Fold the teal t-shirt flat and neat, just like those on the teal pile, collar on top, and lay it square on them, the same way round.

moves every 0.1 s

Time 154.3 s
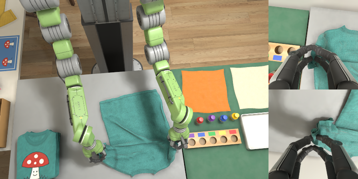C571 R456782254515593466592500540000t519497647i518513647m482504648r482494647e428718351 L554774269507590458402500482000t518502647i518493648m482493647r482510647e526720369

R496491497500501500500 L498499498
R495493496500502500500 L498499498
R495494495499503500500 L497499498
R494494495499503500500 L496499498
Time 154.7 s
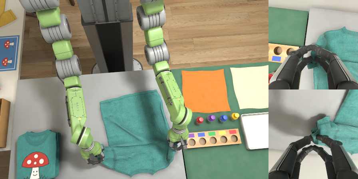C571 R455779253514593465592500538000t519497647i518513647m482504648r482494647e428717350 L554774268508590458402500482000t518502647i518493648m482493647r482510647e526720368

R492494494499502500500 L496499497
R492494493499502500500 L496499497
R491495493499503500500 L496499497
R490496492499503500500 L496499496
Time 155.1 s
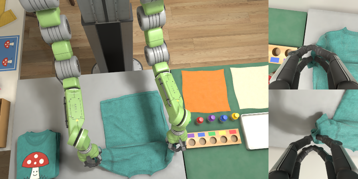C571 R451777249513592463594501534000t519497647i518513647m482504648r482494647e427716348 L552774266507591458402500482000t518502647i518493648m482493647r482510647e525720367

R490496491499503500500 L496499496
R489496490499503501500 L496499496
R488497490499503501500 L496499495
R489498490499502500500 L495499495
